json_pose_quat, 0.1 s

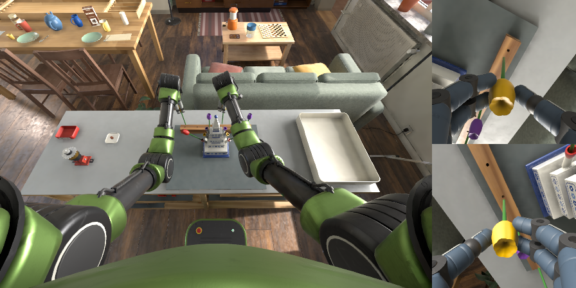R 726 -44 1040, 1 5 -100, -94 34 1, 18, tips 0 -19 145, 12 17 147, -12 16 147. L 719 198 1041, 1 -6 -100, 94 35 -1, 18, tips 0 18 145, 12 -16 146, -12 -18 146. Base. Head 0 60. Camera 103 1 1734, 49 0 -87, 0 -100 0
{"right": {"position": [0.726, -0.044, 1.040], "rotation": [0.017, -0.575, 0.818, 0.018], "gripper": 0.018, "thumb": [0.000, -0.019, 0.145], "index": [0.012, 0.017, 0.147], "middle": [-0.012, 0.016, 0.147]}, "left": {"position": [0.719, 0.198, 1.041], "rotation": [0.021, 0.569, 0.822, -0.023], "gripper": 0.018, "thumb": [0.000, 0.018, 0.145], "index": [0.012, -0.016, 0.146], "middle": [-0.012, -0.018, 0.146]}, "base": [0.000, 0.000, 0.000], "head": [-0.002, 1.052]}

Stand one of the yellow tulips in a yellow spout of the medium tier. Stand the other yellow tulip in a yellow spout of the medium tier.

{"right": {"position": [0.703, -0.063, 1.096], "rotation": [0.050, -0.572, 0.815, 0.074], "gripper": 0.003, "thumb": [0.000, -0.008, 0.141], "index": [0.012, 0.009, 0.144], "middle": [-0.012, 0.006, 0.143]}, "left": {"position": [0.679, 0.184, 1.091], "rotation": [0.065, 0.566, 0.817, -0.088], "gripper": 0.003, "thumb": [0.000, 0.005, 0.139], "index": [0.012, -0.006, 0.143], "middle": [-0.012, -0.007, 0.143]}}
